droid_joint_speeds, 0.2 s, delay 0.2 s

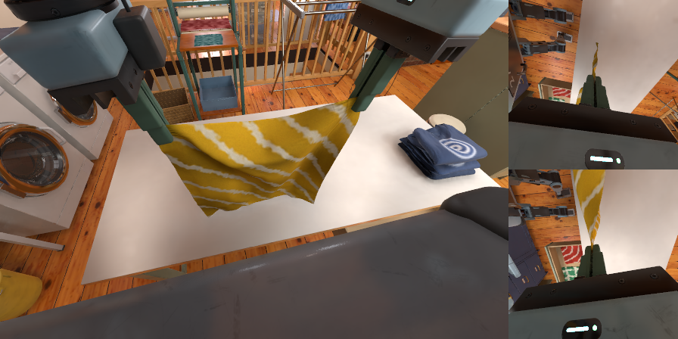R joints 147 54 -84 119 124 -101 154, 368 -216 1159, -1 11 -99, 99 12 0, 2. L joints 137 26 -75 110 118 -100 0, 371 60 1154, 0 -9 -100, 100 -1 0, 2. Torso joints 414. Base. Head -13 55. Camera 180 -17 1310, 56 -13 -82, -23 -97 0

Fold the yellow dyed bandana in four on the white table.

[0.00, 0.00, 0.00, 0.00, 0.00, 0.00, 0.00, 1.00, 0.00, 0.00, 0.00, 0.00, 0.00, 0.00, 0.00, 1.00, 0.000, 0.000, 0.000, 0.00, 0.00, 0.00]
